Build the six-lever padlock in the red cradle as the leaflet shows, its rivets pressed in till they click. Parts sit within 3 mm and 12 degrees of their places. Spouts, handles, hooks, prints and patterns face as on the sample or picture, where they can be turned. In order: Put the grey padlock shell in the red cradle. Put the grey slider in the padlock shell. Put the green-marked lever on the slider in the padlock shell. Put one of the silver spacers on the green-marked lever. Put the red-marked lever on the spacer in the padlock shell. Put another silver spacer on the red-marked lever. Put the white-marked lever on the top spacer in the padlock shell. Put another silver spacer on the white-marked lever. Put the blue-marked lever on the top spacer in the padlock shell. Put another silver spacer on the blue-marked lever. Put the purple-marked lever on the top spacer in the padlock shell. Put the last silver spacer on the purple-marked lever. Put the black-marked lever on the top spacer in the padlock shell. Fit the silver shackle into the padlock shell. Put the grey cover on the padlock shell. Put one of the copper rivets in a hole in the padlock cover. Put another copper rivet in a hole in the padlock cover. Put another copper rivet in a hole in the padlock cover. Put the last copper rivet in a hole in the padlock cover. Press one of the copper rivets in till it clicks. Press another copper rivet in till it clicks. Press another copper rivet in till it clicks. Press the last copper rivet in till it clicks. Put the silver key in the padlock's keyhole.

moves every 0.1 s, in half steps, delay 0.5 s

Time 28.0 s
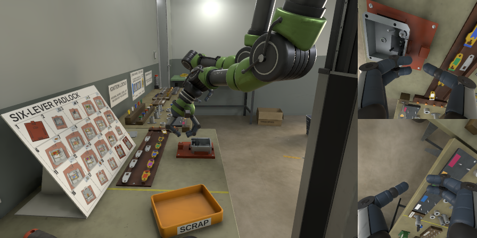C518 R531566534500600500412500453032t500475630i512524631m488524631e571509459 L501579443501600500400501491019t500519628i512483630m488483630e556504370

hold
hold
hold
hold
L502514496500502500500
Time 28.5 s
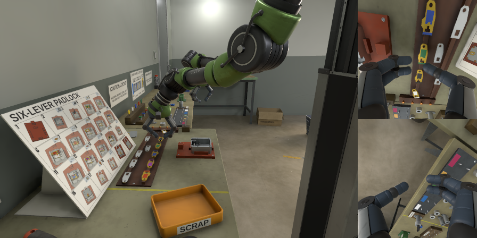C518 R531566534500600500412500453032t500475630i512524631m488524631e571509459 L480581444501600500400501506020t500519629i512482630m488482630e546499376

L501526494
L499532496
L501530497
L502520499
L503514498
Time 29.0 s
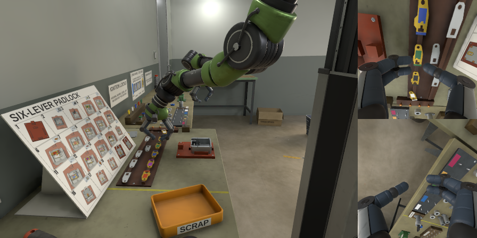C518 R531566534500600500412500453032t500475630i512524631m488524631e571509459 L478583444500600500400500508020t500519629i512482630m488482630e544498377

hold
hold
hold
hold
Lt500495500i500505500m500504500
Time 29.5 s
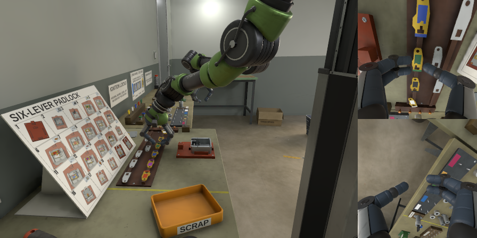C518 R531566534500600500412500453032t500475630i512524631m488524631e571509459 L478588444500600500400500509020t500519629i512482630m488482630e542496379

hold
Li500505500m500504500
Li500505500m500505500
L501500497i500501499m500501499
Lt500497498i500502498m500501499
L501498497m500501499
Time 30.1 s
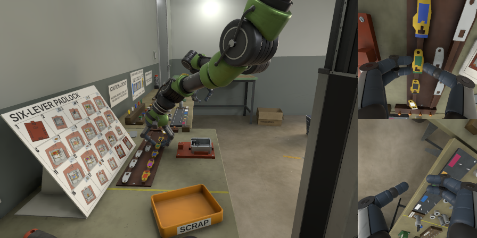C518 R531566534500600500412500453032t500475630i512524631m488524631e571509459 L478589444500600500400500509017t500517629i512483631m488483630e542496379

L501492497t500497498i500502499m500502499
L502482499t500497499
L503474498i500503499
L503474498
hold
